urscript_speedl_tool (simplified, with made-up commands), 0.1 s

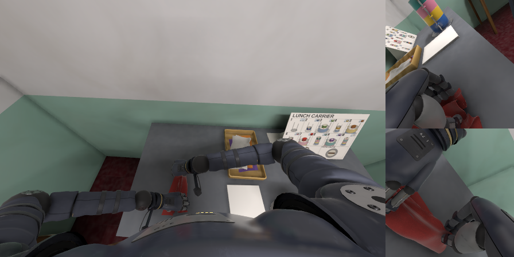R -62 705 208, 4 98 20, -100 5 -2, 0, tips 14 38 125, 20 53 126, 4 50 126, -12 47 122, -27 49 110. L -66 765 55, 18 98 0, -98 18 -2, 36, tips 15 -21 124, 21 -72 126, 4 -72 125, -13 -71 121, -28 -74 109. Base. Head -9 54. Camera 784, 0 81 58, 100 0 0

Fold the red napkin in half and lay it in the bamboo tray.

right: speedl(in_tool([0.000, 0.000, 0.000, 0.00, 0.00, 0.00]), a=5)
right: rq_move(255)
right: set_thumb([0.000, 0.000, 0.000])
right: set_index([0.000, 0.000, 0.000])
right: set_middle([0.000, 0.000, 0.000])
right: set_ring([0.000, 0.000, 0.000])
right: set_little([0.000, 0.000, 0.000])
left: speedl(in_tool([0.002, 0.016, -0.001, 0.00, 0.00, 0.00]), a=5)
left: rq_move(177)
left: set_thumb([-0.002, -0.013, 0.009])
left: set_index([0.000, 0.012, 0.000])
left: set_middle([0.000, 0.000, 0.000])
left: set_ring([0.000, 0.000, 0.000])
left: set_little([0.000, 0.012, 0.000])
set_base([0.000, 0.000, 0.00])
set_head([0.00, 0.00])
